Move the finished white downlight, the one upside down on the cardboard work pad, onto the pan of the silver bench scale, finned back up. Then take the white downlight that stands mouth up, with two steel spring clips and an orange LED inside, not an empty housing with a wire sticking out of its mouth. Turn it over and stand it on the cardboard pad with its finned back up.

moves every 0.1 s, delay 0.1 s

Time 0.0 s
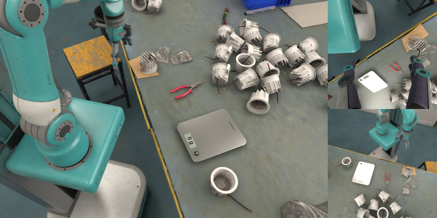C555 R463637400500600500524500597106t500437622i510562623m490562623e432559346

hold
R500501501
R498504506502503501500
R495509514505507501500
R493514523508511502500
R490518531511516504500
R488522538514521506500
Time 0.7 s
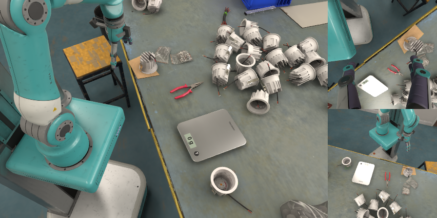C555 R461640406499600507534494594106t500437622i510562623m490562623e433559348

R487524543516527507500
R487525545517533509500
R490526545518538510500
R495527542518543511500
R501527536518546511500
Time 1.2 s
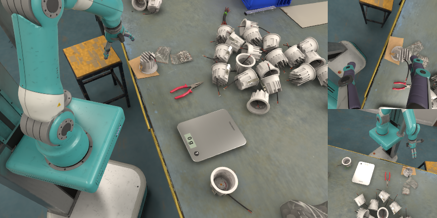C555 R455654429497593535578480559106t500437622i510562623m490562623e436563359

R507527528517548510500
R513526518516548509500
R517523508515546506500
R519521499513542504500
R519518493512538502500
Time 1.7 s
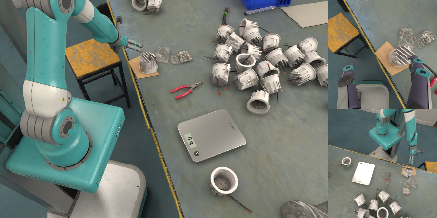C555 R460668442523581554596490473106t500437622i510562623m490562623e436571372

R517515489510532500500
R514512487508526498500
R511508488506519497500
R507504492504512498500
R503502496
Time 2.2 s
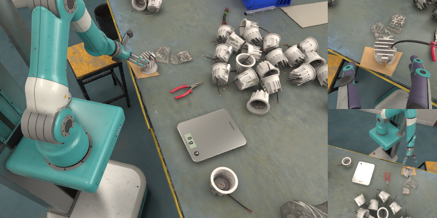C555 R469675437551572547568500427106t500437622i510562623m490562623e434577379

hold
hold
R501501500t500501500i500499500m500499500
R505506504t500505500i500495500m500495500
R510513509
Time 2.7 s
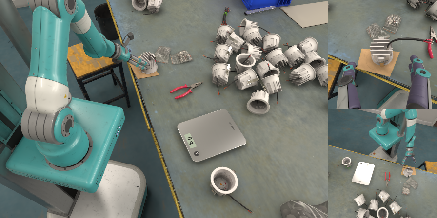C555 R471676436554571546564500424106t500437622i510562623m490562623e433577380

R514518513t500504500i500496500m500496500
R515520514500500499500t500504500i500496500m500496500
R515519513t500504500
R513517511t500507502i500494501m500494501
R510513508t500501500i500499500m500499500
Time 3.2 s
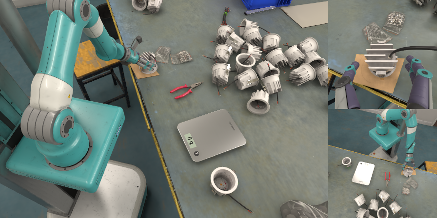C555 R478686443555570545564499423095t500445623i510554624m490554624e439586387

R507509506t500507501i500494501m500494501
R503505503t500519501i500485501m500485501
Rt500502500i500499500m500499500
R500500500t500492498i500506498m500506498
Rm500510498
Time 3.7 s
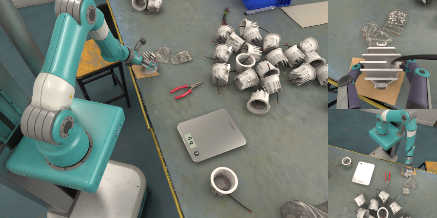C555 R481689445555570546564500423081t500452624i510548624m490548624e441591390

Rt500499499i500499499m500499499
Rt500512500i500489500m500489500
Rt500516500i500488500
Rt500511499i500488500m500489500
Ri500488500m500489500
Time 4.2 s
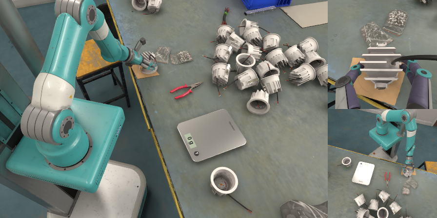C555 R481689445555570546564500423066t500460623i510540623m490541623e441591390

Rt500490500i500488500m500501500
Rt500498501i500497500m500497500
Rt500516499i500491499m500487499
Rt500531496i500481496m500477497
Rt500532493i500476494m500476495
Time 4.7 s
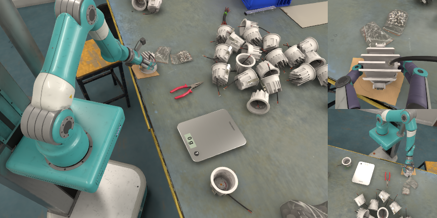C555 R481689445555570546564500423062t500459623i510533623m490537623e441591390

Rt500533492i500470492m500470493
Rt500535491m500469493
R500498500m500470493
R501489499
R503479495
R511474485
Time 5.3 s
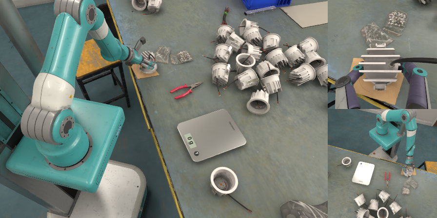C555 R481688445555570545564499424060t500460622i510532623m490536623e441590389

R520475475
R527481465
R531488459500501500500
R533494456
R534497455
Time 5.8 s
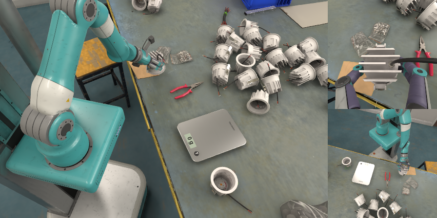C555 R492677430555570546564500423060t500460622i510532623m490536623e447578377

R534499455
R534499456
R534499456
R534500455
R534500456
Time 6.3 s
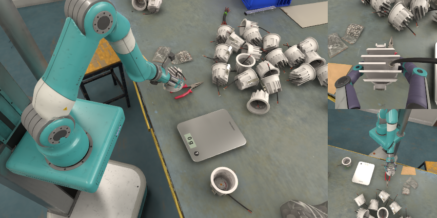C555 R512676403555570545564500423060t500460622i510532623m490536623e463575360

R533500456
R533500456
R534500456
R534501456
R532503457
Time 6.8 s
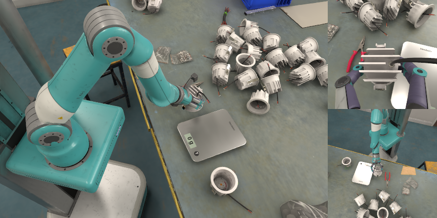C555 R530676379555570545564500423060t500460622i510532623m490536623e473577343

R529504461500501500500
R526504465
R522506471
R517508477
R511510486
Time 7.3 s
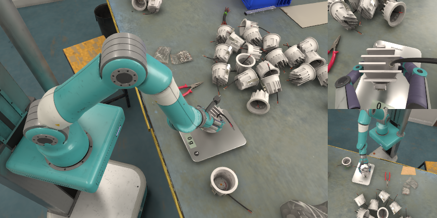C555 R543679361555570545563500423060t500460622i510532623m490536623e479582333

R506511493
R502507498
hold
hold
hold
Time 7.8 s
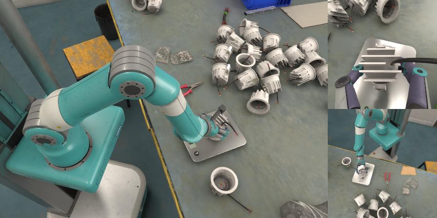C555 R546683357555570545563500422060t500460622i510532623m490536623e482586331

R500500500
R500502500
R500504500
R500504500
R500504499
R500504499
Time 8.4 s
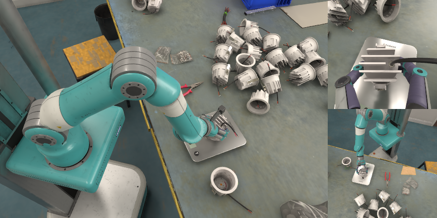C555 R546684357555570545563500422060t500460622i510532623m490536623e483587331

R500504500
R500504500
R499504500
R500500500
hold
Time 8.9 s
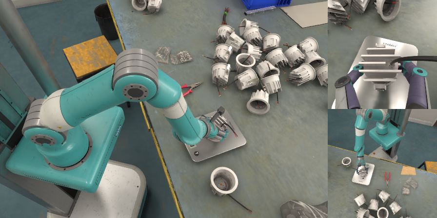C555 R546686357555570545563500423060t500460622i510532623m490536623e484588331

hold
hold
hold
hold
Rt500525496i500479496m500479497
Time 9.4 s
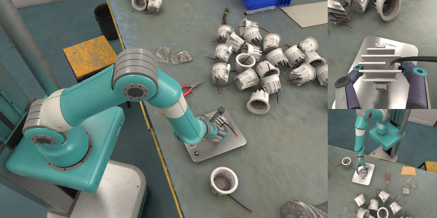C555 R546686357555570545563500422060t500460622i510532623m490536623e484588331

R500500500500499500500t500508500i500494500m500494500
Rt500499500i500501500m500501500
Rt500498500i500502500m500502500
Rt500497500i500503500m500503500
Rt500497500i500505500m500504500
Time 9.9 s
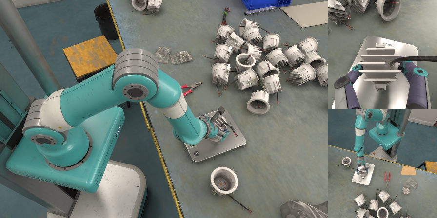C555 R546686357555570545564500423064t500457622i510534623m490538623e484588331

Rt500488500i500518500m500513500
R499499499t500488501i500521500m500517500
R496495496t500489500i500516499m500513500
R492490493
R488485488t500498499
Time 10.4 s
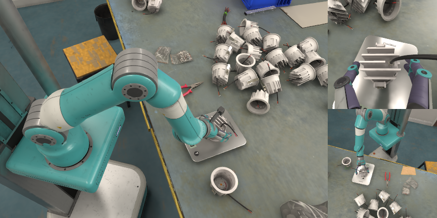C555 R545684356555570545564500423097t500443623i510554624m490555624e482586330

R485481482501500499500
R483480473503501496500
R483481465505501494500
R485486457507501492500
R489491453509501490500
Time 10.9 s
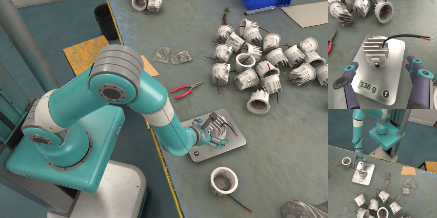C555 R537675344559565547563499422099t500443622i510556623m490555624e476579322

R492497451510501488500
R494501450511501487500t500501500
R496504450511502487500
R496505453510502487500
R495506459509501488500
